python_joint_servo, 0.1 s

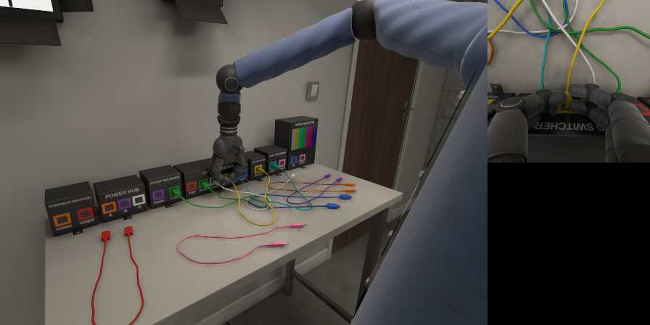R joints 112 32 -126 96 -62 12 64, 840 -222 47, 8 0 -100, 3 100 0, 2, tips 0 -15 160, 15 8 161, -15 12 162. Torso joints 659. Base. Camera 82 250 423, 77 -55 -33, -58 -81 0
arm.servo_j([1.954, 0.555, -2.201, 1.669, -1.087, 0.213, 1.118])
arm.gripper.move(0.002)
arm.move_thumb(0.000, -0.015, 0.160)
arm.move_index(0.015, 0.008, 0.161)
arm.move_middle(-0.015, 0.012, 0.162)
torso.move(0.659)
base.move(0.000, 0.000, 0.000)

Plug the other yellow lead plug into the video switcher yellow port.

arm.servo_j([1.943, 0.541, -2.202, 1.633, -1.085, 0.221, 1.115])
arm.gripper.move(0.000)
arm.move_thumb(0.000, 0.010, 0.141)
arm.move_index(0.015, -0.013, 0.147)
arm.move_middle(-0.015, -0.010, 0.147)
